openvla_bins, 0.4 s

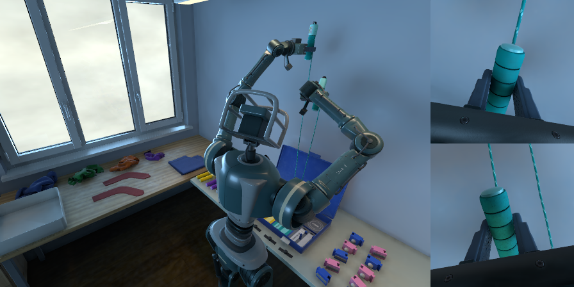R 503 -209 1070, 56 5 83, -79 -25 55, 30. L 470 -467 1080, 92 -14 36, -39 -39 83, 30. Base. Camera 1064, -1 -90 -44

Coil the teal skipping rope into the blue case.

125 164 140 115 124 137 0 130 129 125 128 128 128 2 128 128 128
